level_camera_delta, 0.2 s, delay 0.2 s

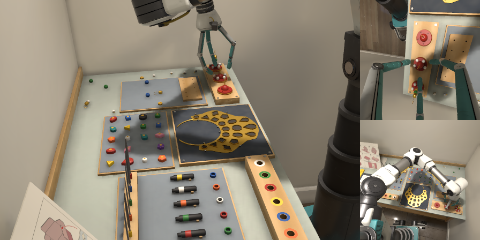R 110 585 1290, 21 98 -3, -93 21 30, 61, tips 0 -37 200, 32 19 200, -32 18 200. Base. Camera 658, -2 53 85, 100 4 0

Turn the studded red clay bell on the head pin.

R509510500504504523501t500500500i500500500m500500500 B500500500
